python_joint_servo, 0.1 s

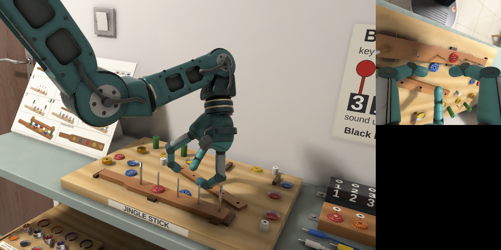R joints 23 25 79 -26 -112 -112, 426 -154 76, -17 35 -92, 28 91 30, 46, tips 0 -31 136, 27 16 137, -27 15 136. Torso joints 757. Base. Camera -133 -460 414, 82 46 -33, 50 -86 5
arm.servo_j([0.398, 0.442, 1.383, -0.462, -1.963, -1.958])
arm.gripper.move(0.046)
arm.move_thumb(0.000, -0.031, 0.136)
arm.move_index(0.027, 0.016, 0.137)
arm.move_middle(-0.027, 0.015, 0.136)
torso.move(0.757)
base.move(0.000, 0.000, 0.000)

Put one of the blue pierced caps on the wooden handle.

arm.servo_j([0.363, 0.450, 1.314, -0.446, -1.919, -1.894])
arm.move_thumb(0.000, -0.031, 0.137)
arm.move_index(0.027, 0.016, 0.136)
